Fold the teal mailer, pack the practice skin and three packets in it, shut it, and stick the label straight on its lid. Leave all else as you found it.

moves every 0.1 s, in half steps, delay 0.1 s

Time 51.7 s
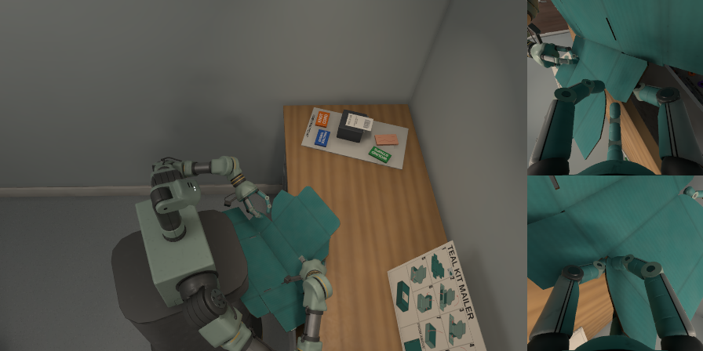C555 R540854407501574567530435570017t500484648i513494643m492518647e521838302 L495862458559544432450586512036t500526647i522487647m478487646e394851503

R493524645493502505500t500504498i492504500m511493494e534524655 L468520485505508456500
R504532640t500504498i492505500m511493493e515528648 L473520480505508456500
R511536633i492507500m510493493e503526636 L477520480505508458500m501499500
R509526595i492508500m509493494e497518597 L484514483503506470500
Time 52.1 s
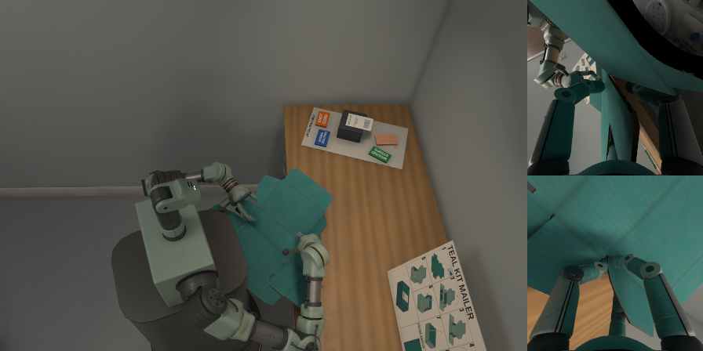C555 R539858431499577564533440573012t500487646i514495644m492513646e528842328 L490865456565530430473595516036t500526647i522487647m476489647e384858490

R499516555i493509501m508494495 L494506487503504482500m503497500
Ri493510501m506495496 Li498506499
Ri493511501m504495497 Li497507498m502495500
Rt500499501i494513502m502495498 Li496509498m502494500
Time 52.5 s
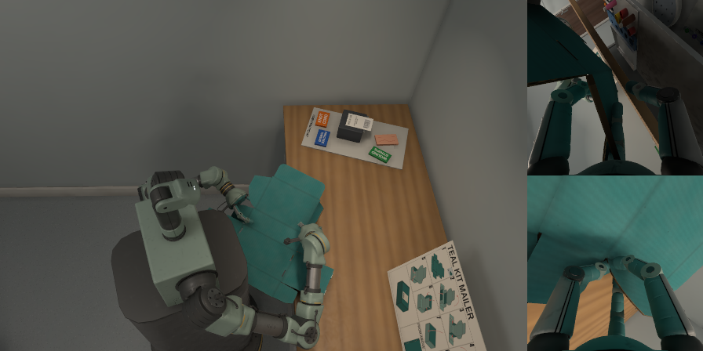C555 R541861440499577564533440573007t500488645i513497644m495508644e528843339 L488866456567523430483597515039t500526647i524479648m477491646e381861482

Rt500498501i494514502m501495499 Li495510498m502493501
Ri494514502m499496500 Li495511498m502492501
Rt500497501i494515501m498498500 Li494512498
Rt500496502i496512502m497500502 Li494513497m503492500
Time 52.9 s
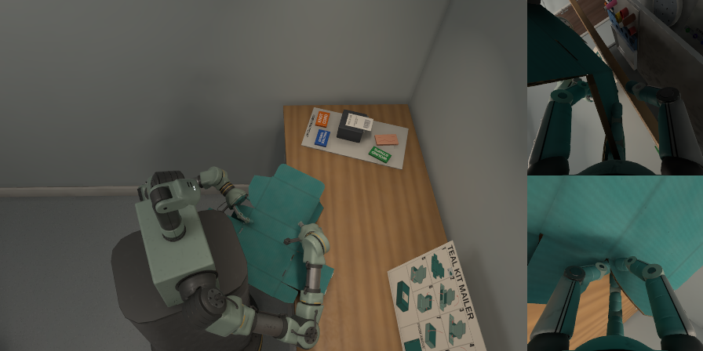C555 R541861440499577564532440573004t500489645i512501645m494503643e528843340 L488866456568522430483597515040t500526647i524479647m476490647e380861482

Ri495513502m495503503 Li494514497m504491500
Rt500495502i495511501m495504503 Li493515496
Ri496511501 Li493516496
Rt500495501i496510501 Li492517495m503491499
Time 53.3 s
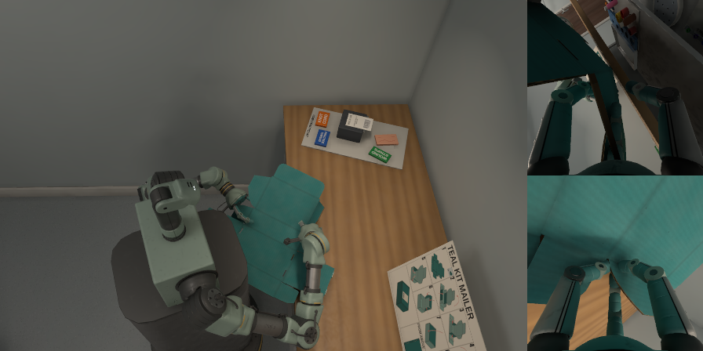C555 R541861440499577564532439573009t500488646i511508646m489506646e528843340 L488866455568522430483598514039t500526647i524480648m477488647e380861481

Li492518495
R496504501500502502500 Lm503491499
Rt500495502i497506500 Li491519494m503491500
Rt500494502i497505500 Li491520494
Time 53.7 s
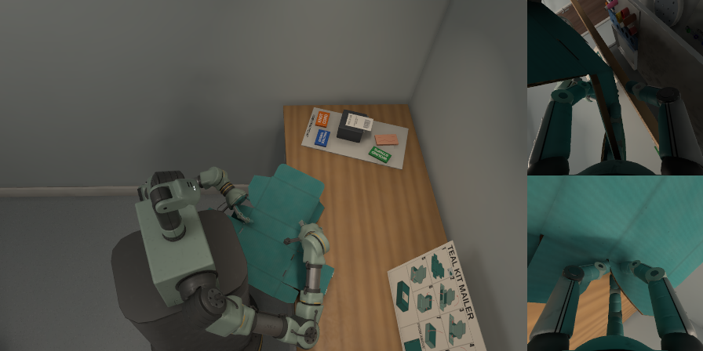C555 R541861441500577564533439572011t500487646i511511647m488507646e528843340 L488866455567522429483598514039t500526647i523480647m478488646e381861481

Ri498504500 L503498494506504503500t500495500i497514497m505497500
Rt500494503 L503496496496504514500i500508499m504500500
Ri498503501 L502492500488504524500t500495500i500506499m504501500
R494504499t500494503i498502501 L500490502481502533500t500495500m504501500
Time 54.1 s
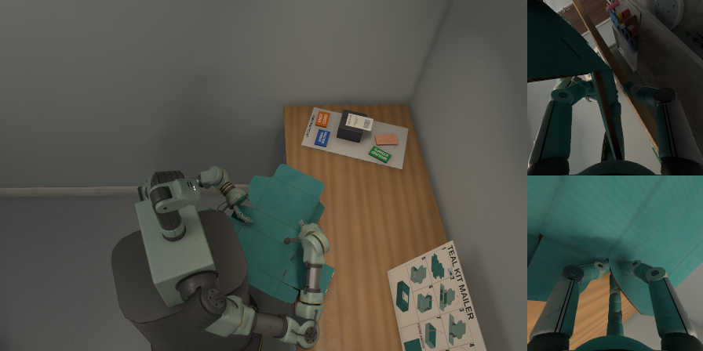C555 R541861441500577564533440573012t500487646i511512647m488507646e528843340 L488866455566522429479597511034t500522647i524482648m480490646e381861482

Ri497501500 L499488504476500537500t500495500i499504499m504501500
Ri499498499 L500486502474498538500t500495500i499503499m504501500
Ri499497499 L500486500472496538500t500495500m504501500
Ri502495499 L498488498472492538500t500495500m504501500
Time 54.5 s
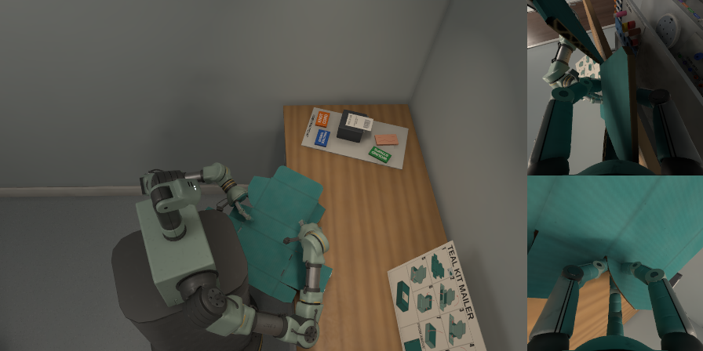C555 R540861441499577564533440573014t500483648i509513647m488507646e528844340 L488864456562525426460591497026t500516647i524486647m484492646e382856491

Rt500499500i502495499 L498490498472490538500t500495500m504502500
Ri502496500 L499490496472490536500t500495500m504502500e502482525
Rt500501499 L499490496472490534500t500495500m504502500e503484521
L499490494477490529500t500495500m504502500e503486517
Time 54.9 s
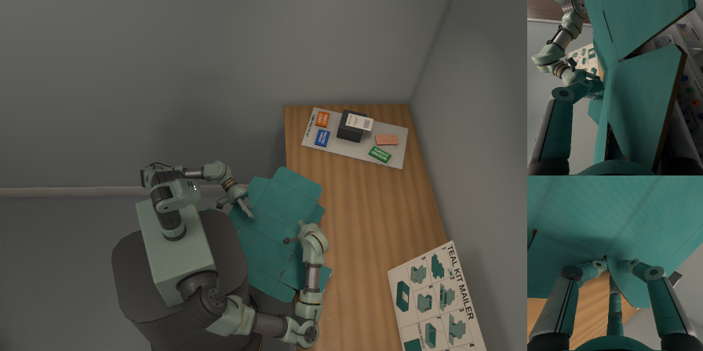C555 R540862441499577564533440573013t500483648i511507647m488507646e527844340 L488863456561525425442579480019t500510647i524486646m488493646e382852497

Rt500502499 L499492496482492523500t500495500m504502500e504488515
Lt500496500m504502500
Rt500502500 L498496498m505502500
Rt500502500 Lt500500499m505503499
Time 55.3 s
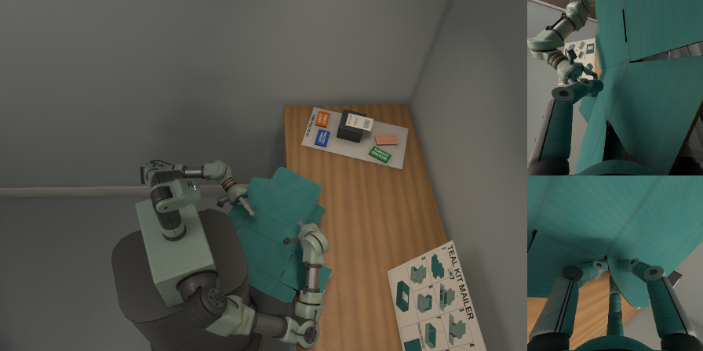C555 R540862441499577564533440573012t500484647i512507647m488507646e527844340 L488862456561526425434568470013t500506647i524486646m491495647e382850499

Rt500502499 Lt500493496i493504497m508505495
Rt500502499 Lt500486492i483509493m516510488
Rt500502499 Lt500498500i497502501m504502499
Li500500503
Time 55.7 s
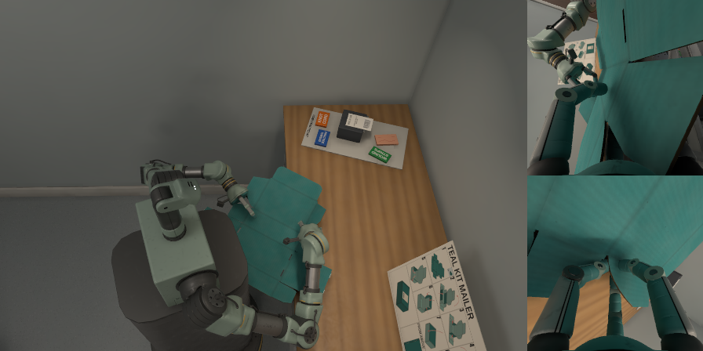C555 R540862441499577564533440573012t500486647i512507647m488507646e527844340 L488862456561526425433568470003t500503646i515491643m494494646e382850499

Ri500500499 Li506497503m501503499
Lt500487493i488507494m516511489
Lt500476484i473515482m529518475
R505496497504502503500 L506490499504502503500t500469476i466520473m537522463
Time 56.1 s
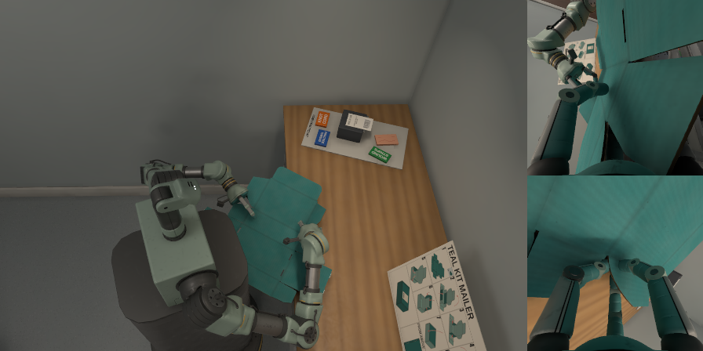C555 R540862441499577564533440572011t500486647i512507646m488507646e527844340 L488862456561526425434568470002t500503647i513492644m494494647e382850499

R513492492509504506500 L516476502509504506500t500476482i478513484m530520472
R520492489515506508500 L526464504515508508500t500476483
R524492488517508511500 L532458505517510511500t500474481i477514482m533521468
R527492486517510509500i499499500 L536460506515510508500t500471477i474516478m535523463
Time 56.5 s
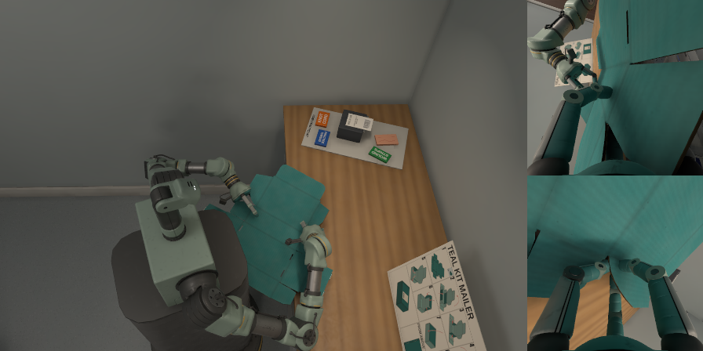C555 R542861440498573568537437569011t500487646i512508646m488507646e527845338 L491859456558532425430567475000t500502646i510494642m495494647e386847504

R528494486513514506500 L539468508513512506500
R528494486512516504500 L543474511512514504500t500472478
R530496487510516504500t500499500 L544478513510516504500
R530496487510516504500 L544478513510516504500m535523464
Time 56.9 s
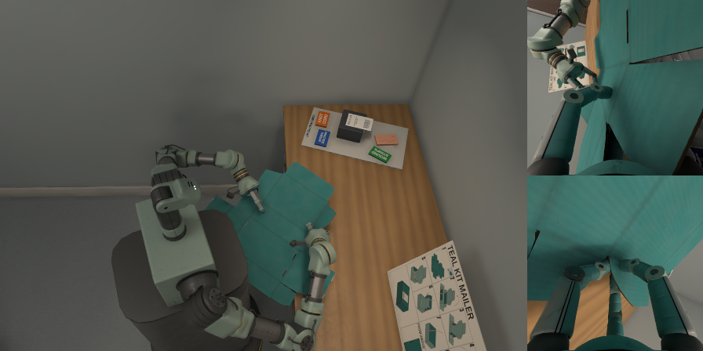C555 R547860438501568573545434561011t500488646i512507647m488507646e525847335 L498854458551540423426566485000t500502646i510494642m495495647e397842513

R530498487510516504500i499499500 L544478513510516504500
R529496482510516502500t500498501 L547482509508516501500
R530496476508518499500i499499500 L550488504506518499500
R529498470504520499500 L553492500505520497500
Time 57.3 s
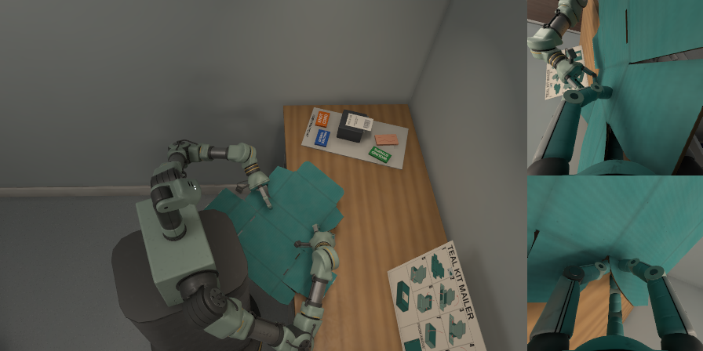C555 R553859436507564576551432553011t500487646i512507647m488507646e523848332 L505852461542544421424565496000t500502646i510494642m495495647e410839517

R529498468503522496500t500498501 L555494499505520497500
R529498468503522496500i499499499e484514485 L557494497503522496500
R529498468505520497500t500497501 L557496497503522496500
R527498468504520499500i500500499 L557496497503522496500
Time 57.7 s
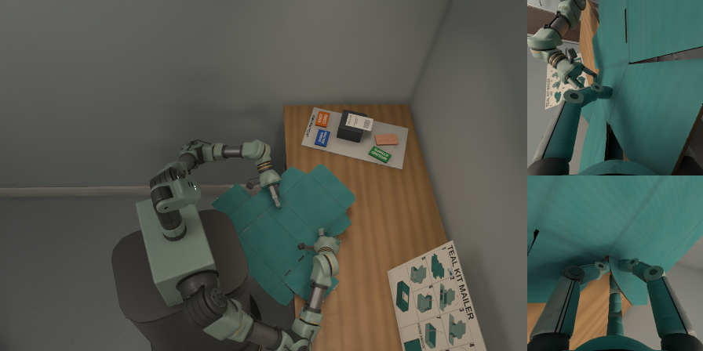C555 R559859431517563576556430545010t500487646i512506647m488507647e521849329 L514851461533545417425566506000t500502646i510494642m494495647e424840517

R527496468504520499500 L555496497503520496500
R527496468502522498500i501501500 L555496497505520497500
R527498468503522496500 L555496497505520497500
R527498468503522496500 L557498495503522496500
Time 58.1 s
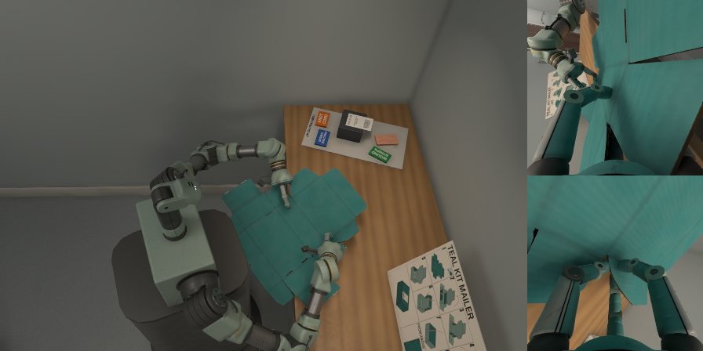C555 R564858426526561574560429537011t500486647i512507646m488507647e519851325 L523851461524546414427567516000t500502646i510494642m494495647e439839515

R526498466503524496500 L560500493501524496500
R522498463501526496500 L562502490501524496500
R520498461499526496500 L563502488501524494500
R518496460499526494500 L563500488499526494500
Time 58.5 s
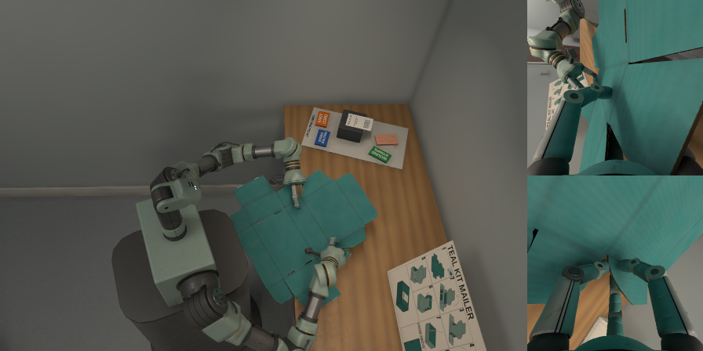C555 R569858420538560570563428528012t500486647i512507646m488507647e517852323 L534852460513546412431568526000t500502646i510494642m494495647e454836511

R518498460499526496500 L563502488499526494500
R520496463501526496500 L563502488499526496500
R520496463501526496500 L563502486501526496500
R515498470501522496500 L549500487501520496500
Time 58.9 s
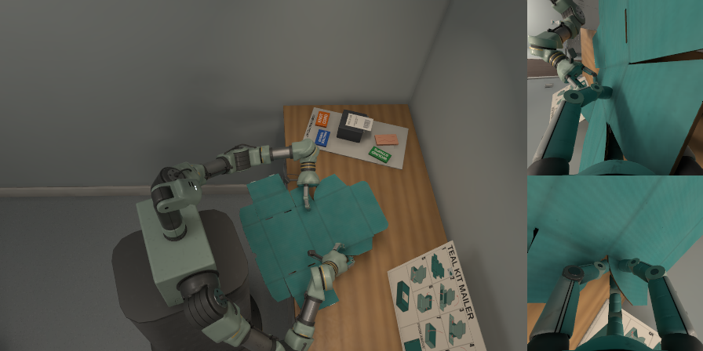C555 R573858414549560564565426519012t500486647i512507646m488507647e514854321 L544853459500545411438570535000t500502646i510494642m494495647e472830503

L528498490
R501498492
hold
hold
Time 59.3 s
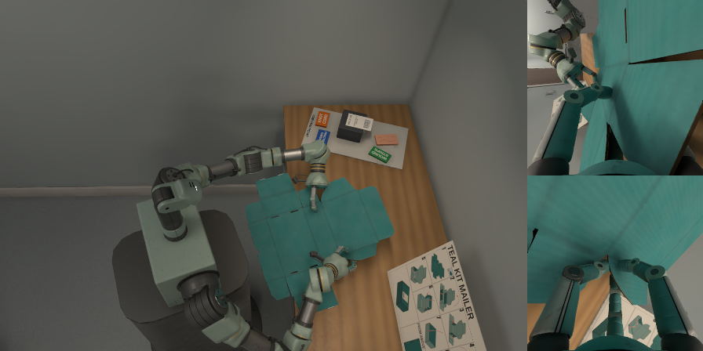C555 R575858410554559560565426514012t500486647i512507646m488507647e513855321 L549853458494545411441570540000t500502646i510494642m494495647e483823496

hold
hold
hold
Rt500499501
L494496499
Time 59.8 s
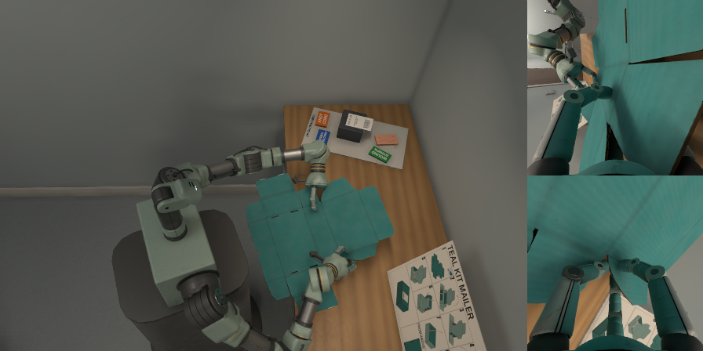C555 R575858410555559560565426514012t500486647i512507646m488507647e513855321 L549853458495545411441570540000t500502646i510494642m494495647e483823496

R498498500
hold
hold
B500501499
B502509491
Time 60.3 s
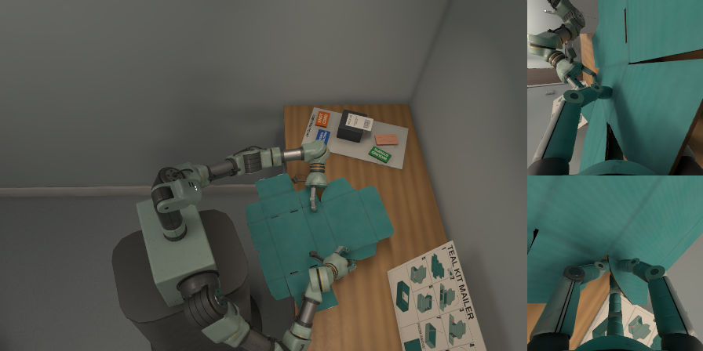C555 R575858410554559560565426514011t500486647i512507646m488507647e513855321 L549853458495545411441570540000t500502646i510494642m494495647e483824496

Rt500498500 B505521478
B508535464
L496500510 B511546454
B514554446
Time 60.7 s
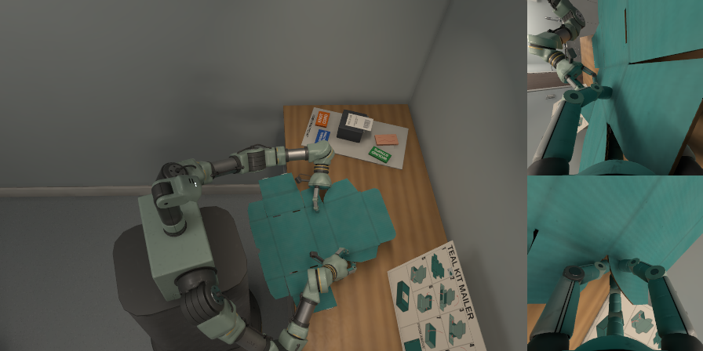C555 R575858409558559556566426509011t500486646i512507646m488507647e507855324 L552853457489546412444570543000t500502646i510494642m494495647e488823501

B515558441
B515558441
B514553446
B512545454
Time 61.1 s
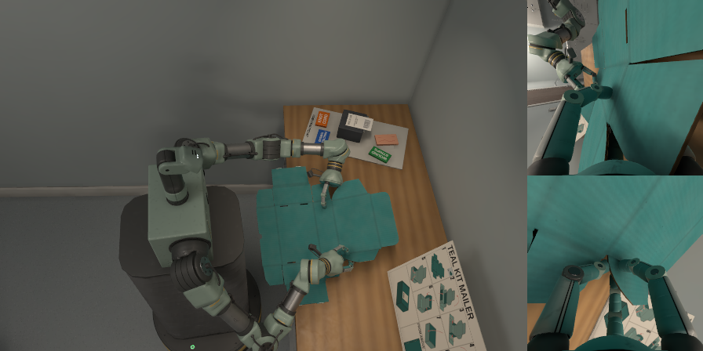C555 R574858410567559545567426498011t500486646i512507646m488507647e493855337 L560853462474545415452571552000t500502646i510494642m494495647e504823513

B509534464
B505521478
hold
hold
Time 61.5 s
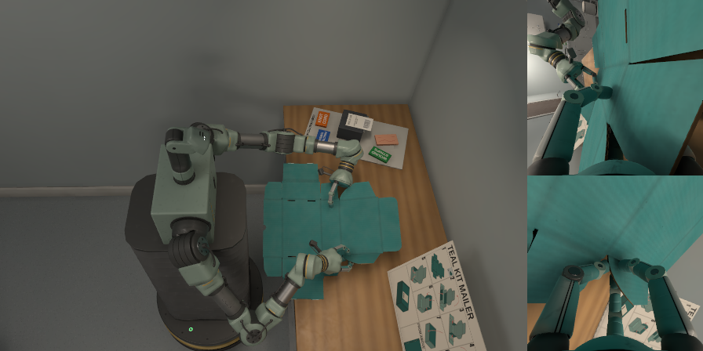C555 R575858410571559537566426491011t500486646i512507646m488507647e485855345 L566853463465545418458571557000t500502646i510494642m494495647e516823520

hold
hold
Rt500498501
hold
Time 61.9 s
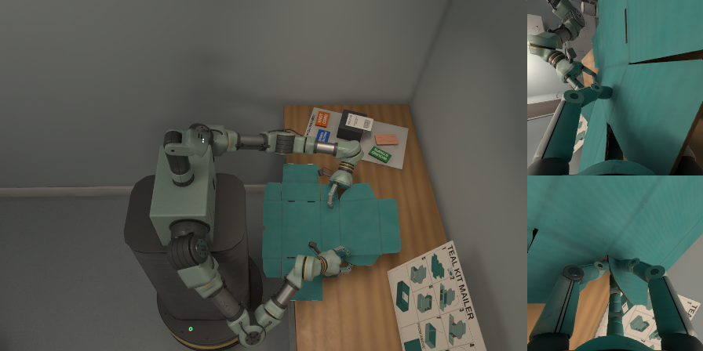C555 R574858408571559538566426491011t500486646i512507646m488507647e485855345 L565853461465546418458570557000t500502646i510494642m494495647e516824520

hold
hold
hold
hold
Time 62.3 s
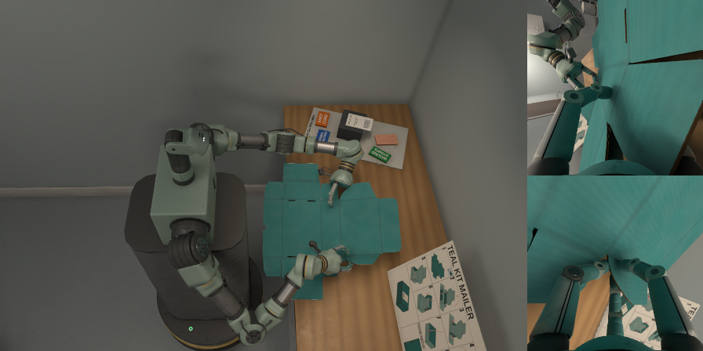C555 R574858409571559538566426491012t500486647i512507646m488507647e485855345 L566853462465545418458571557000t500502646i510494642m494495647e516823520

hold
R499498504494498499500 L493508503494498499500
R499498506490496500500 L491518507490496500500
R500498510486496500500 L488528510486496500500
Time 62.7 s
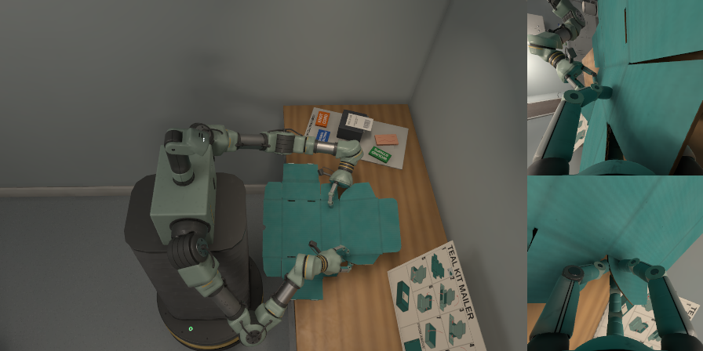C555 R574858409571560537566425493012t500486647i512507646m488507647e485855345 L566854462465544417458571556000t500502646i510494642m494495647e516824520

R497496508486496500500 L490526511484496499500
R481486491488498500500 L491520507
R462474470
R447464453t500500501
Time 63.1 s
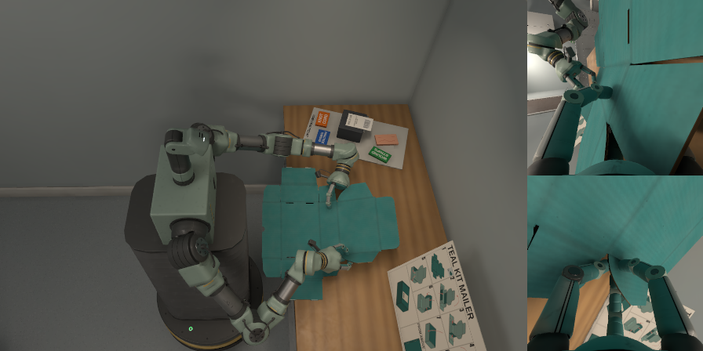C555 R573857409570562534567425500012t500485647i513507646m488507647e488854346 L565858464467538414456575550000t500502646i510494642m495495647e514828521

R439462448498498500500i499500500 L496496499498498500500
R434472455494488501500
R433484465487476504500t500500499
R428500481476458508500
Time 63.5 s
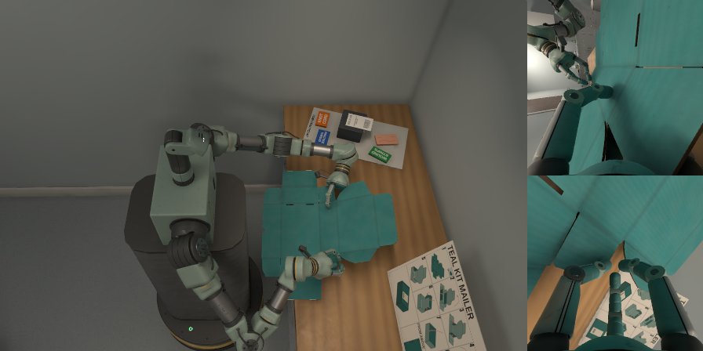C555 R563852401569563535567425504012t500485648i512507646m488507647e484851336 L564858464468537413456576549000t500502646i510495642m495494647e513829521

R424514492470446511500t500501499
R423524502468442511500
R422530508468444509500
R423534516472450510500e501482484
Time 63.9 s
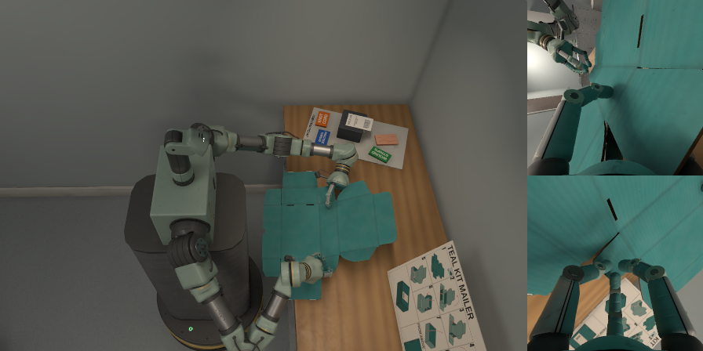C555 R551855400554573541565432535011t500486647i512507646m488507647e481843325 L565858464468537413456576549000t500502646i510495642m496494647e513829521

R428534519476458508500
R449534516483472505500
R472532508
R489530504
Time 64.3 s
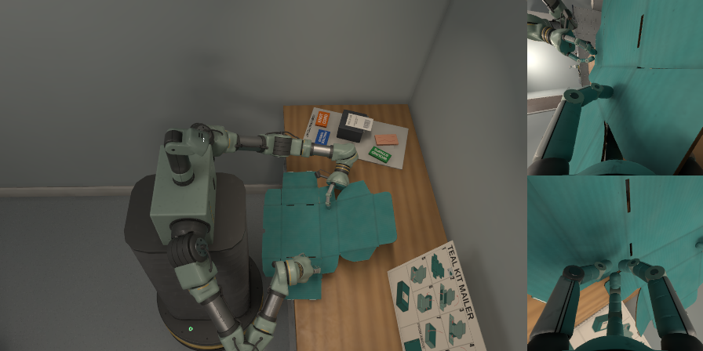C555 R540861402542580542557441557011t500486647i512507646m488507647e480840323 L565858464468537413456576549000t500502646i510495642m496494647e513829521

R496528501
R498520500
R498510500t500498501
L496496501500500500500
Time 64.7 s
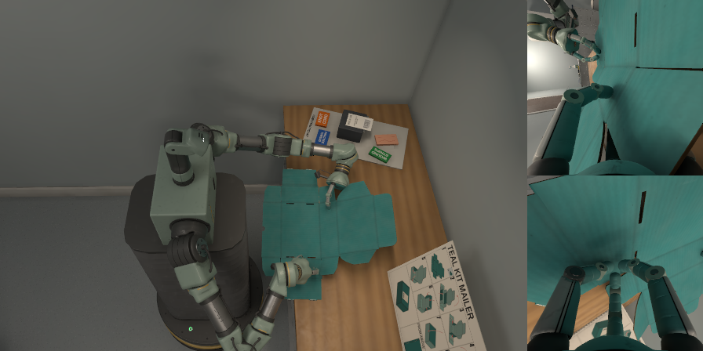C555 R539866403541581542556441558009t500489645i512507646m488507647e478843323 L564858464468537413456575549000t500502646i510495642m495494647e513829521

Rt500495502
Rt500494502 L498496502
hold
Rt500493503
Rt500493503
Rt500492504 Lt500475481i476513482m531521469
Rt500491504 Lt500491492i487507493m516513485
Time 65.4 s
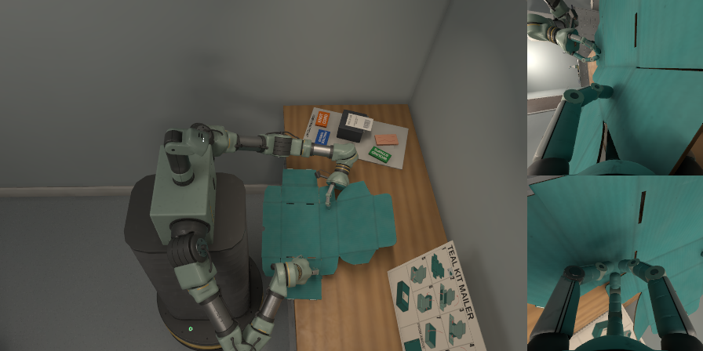C555 R539866403541581542556441558010t500489645i512507646m488507647e478843323 L564858464468538413456575549000t500502646i510495642m496494647e513829521

Lt500511499i501499502m495501497
Rt500491504 Lt500517501i507495504m488496500
Rt500491504 Li507494504
Rt500490504 Lt500511502i507494503m491495502
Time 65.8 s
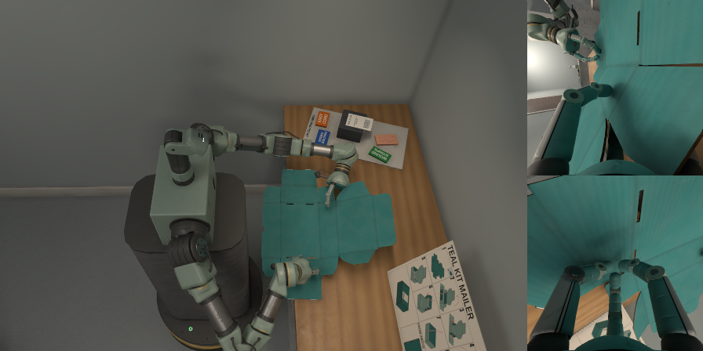C555 R539866403541581542556441558010t500488646i512507646m488507647e478843323 L565858464468537413456575549012t500514646i514493645m489494645e513828521

Lt500506501i502498501
Lt500504500
Rt500490504 Lt500502500i499501500
hold
Rt500489504
Lt500499500
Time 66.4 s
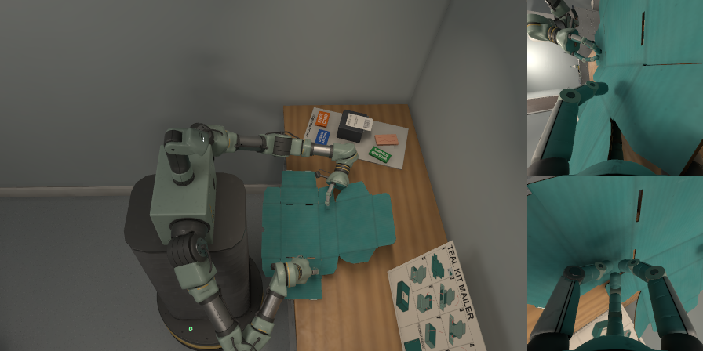C555 R539866403541581542556441558011t500487646i512507646m488507647e478843323 L565858464468537413456576549026t500523647i517490647m483490646e513828521

L496498510t500498500
Rt500489504 L499498530500496500500
L500498551500494500500t500498500
Rt500488504 L502500563500492500500t500498500
L502500565500492500500
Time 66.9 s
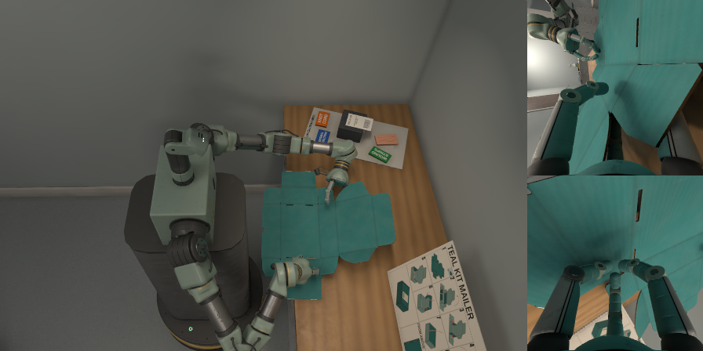C555 R539865403541581542556441558011t500487646i512507646m488507647e478843323 L565859469469537412455575548024t500521647i517490647m483490646e513828523

L502498565500490500500
Rt500488504 L502498565500490500500e496494515
L502496565500490500500e496494512
L500496565500490500500t500499499
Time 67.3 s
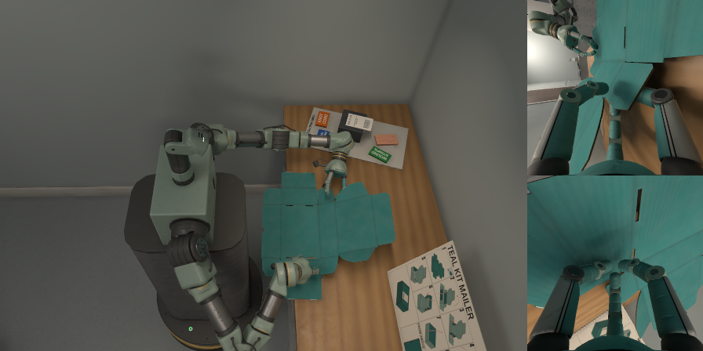C555 R539865403541581542556441558011t500487646i512507646m488507647e478843323 L566859480474537411452576545024t500520647i517490647m483490646e511827528

Rt500488504 L500494565502490500500
L499480559502488498500
L494454548507486495500
L482430536512490490500
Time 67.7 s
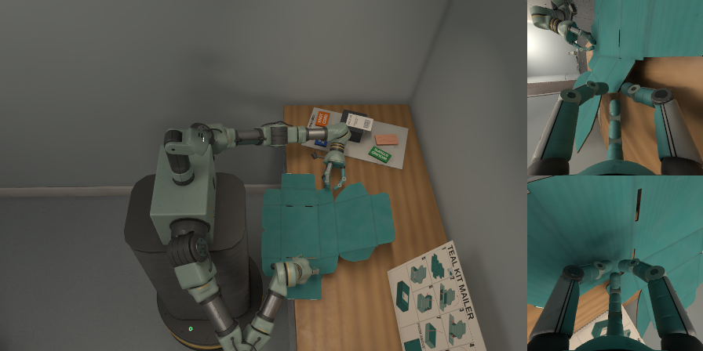C555 R539865403541581542556441558011t500486646i512507646m488507647e478843323 L567857491480538410450575542023t500519646i517490647m483490646e510826532

L460416520525506480500t500501500
L444412507539524470500
L433412500550536465500
L436422498548536467500
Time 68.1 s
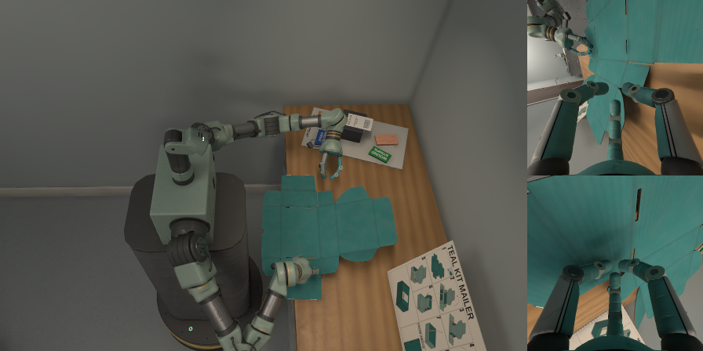C555 R539865403542581542556441558011t500486646i512507646m488507647e478843323 L561845495482554418461573556024t500520646i517490647m483490646e502825544

L454446497532526477500
Rt500489504 L476474498516514488500
hold
hold
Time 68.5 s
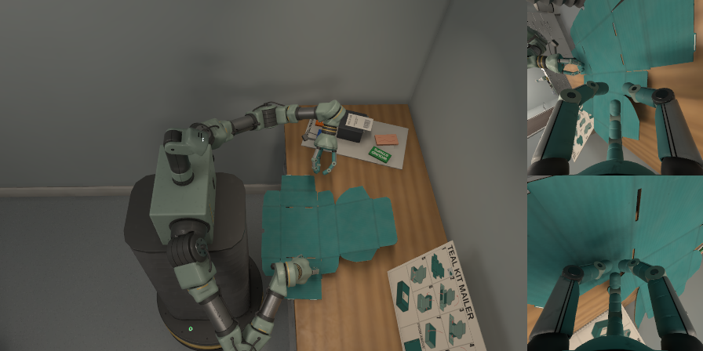C555 R539865403542581542556441558011t500486646i512507646m488507647e478843323 L554837495480570432479565573024t500520646i517490647m483490646e501818551

hold
hold
hold
Rt500490503 L498496498
hold
hold
Rt500490504 L498496498
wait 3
R498488500t500491504
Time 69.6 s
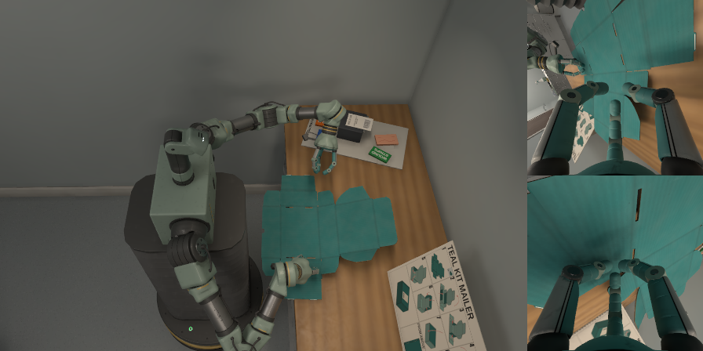C555 R539865403541581542556441558011t500486646i512507646m488507647e478843323 L554837495479570432480565573024t500520646i517490647m483490646e501817550

R498474500
R498462498
R498458498
R496466499t500505498
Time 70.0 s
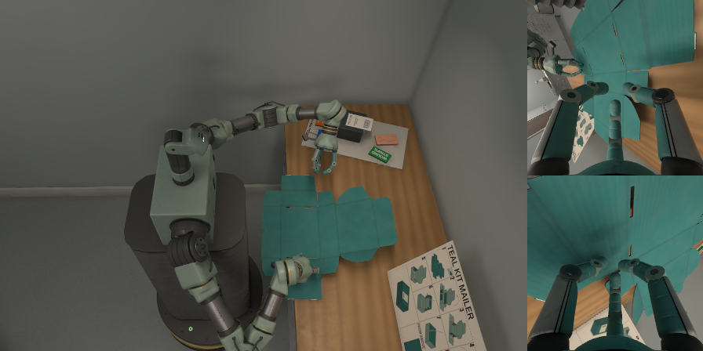C555 R539862403541581542556441558017t500478650i512507646m488507647e480841323 L554837495479570432479565573024t500520646i517490647m483490646e501817550

Rt500508497
hold
hold
hold
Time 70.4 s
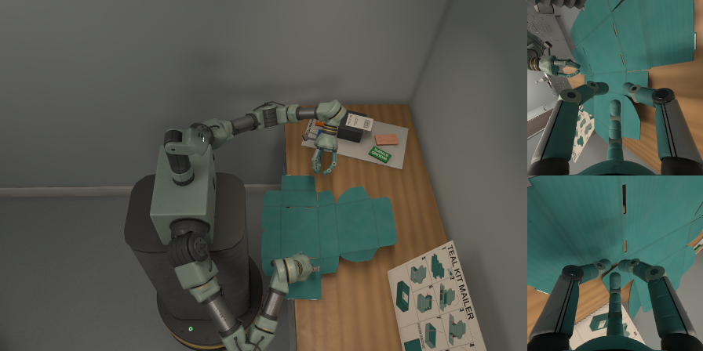C555 R539859403541581542556441558012t500485647i512507646m488507647e482838322 L554837495479570432480565573024t500520646i517490647m483490646e501817550

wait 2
R500498502 B500498501
R499498504 B500497501
R499498506 B500496502
R497498506500502500500 B499495502
